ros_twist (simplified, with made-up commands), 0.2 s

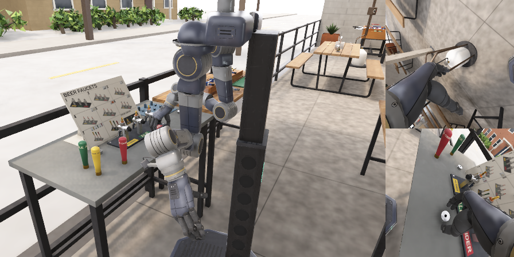R 377 -201 40, 0 0 -100, 66 75 0, 49, tips 15 15 124, 23 79 126, 6 78 125, -10 40 67, -22 39 59. L -29 463 138, -58 -43 -69, 5 -87 50, 96, tips 15 12 123, 21 -106 124, 4 -106 125, -13 -107 122, -28 -104 102. Base. Camera -182 1053 682, 27 -87 -42, -95 -30 3

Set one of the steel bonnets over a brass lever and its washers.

right_twist: {linear: {x: 0.016, y: 0.003, z: -0.065}, angular: {x: 0.00, y: 0.00, z: 0.00}}
right_gripper: {position: 0.049}
right_thumb: {thumb_x: 0.000, thumb_y: 0.000, thumb_z: 0.000}
right_index: {index_x: 0.000, index_y: 0.000, index_z: 0.000}
right_middle: {middle_x: 0.000, middle_y: 0.000, middle_z: 0.000}
right_ring: {ring_x: 0.000, ring_y: 0.000, ring_z: 0.000}
right_little: {little_x: 0.000, little_y: 0.000, little_z: 0.000}
left_twist: {linear: {x: 0.000, y: 0.000, z: 0.000}, angular: {x: 0.00, y: 0.00, z: 0.00}}
left_gripper: {position: 0.096}
left_thumb: {thumb_x: 0.000, thumb_y: 0.000, thumb_z: 0.000}
left_index: {index_x: 0.000, index_y: 0.000, index_z: 0.000}
left_middle: {middle_x: 0.000, middle_y: 0.000, middle_z: 0.000}
left_ring: {ring_x: 0.000, ring_y: 0.000, ring_z: 0.000}
left_little: {little_x: 0.000, little_y: 0.000, little_z: 0.000}
cmd_vel: {linear: {x: 0.000, y: 0.000}, angular: {z: 0.00}}
